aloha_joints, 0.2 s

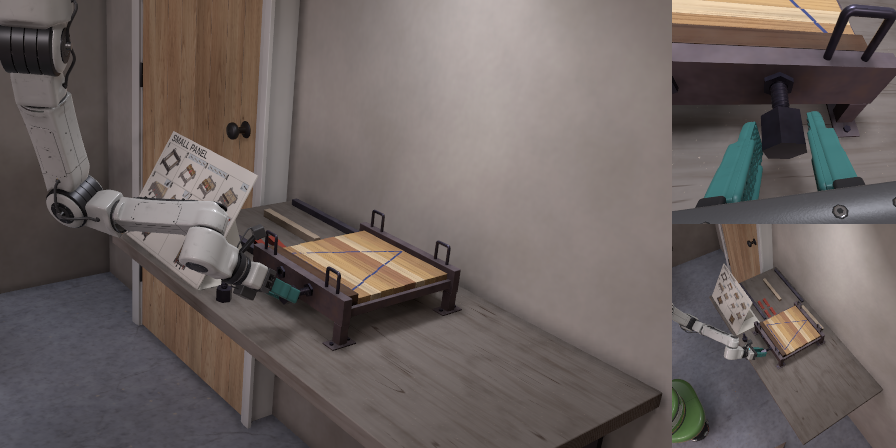R joints -54 23 112 110 26 -65 101, 747 -263 89, 83 -16 -53, 0 -96 29, 39. Torso joints 599. Base. Camera -196 -1518 842, 61 71 -35, 78 -62 8
[-0.950, 0.406, 1.954, 1.916, 0.446, -1.138, 1.768, 0.42, 0.599, 0.000, 0.000, 0.000]

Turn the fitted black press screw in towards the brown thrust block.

[-0.971, 0.353, 2.093, 1.840, 0.872, -1.135, 1.513, 0.42, 0.599, 0.000, 0.000, 0.000]
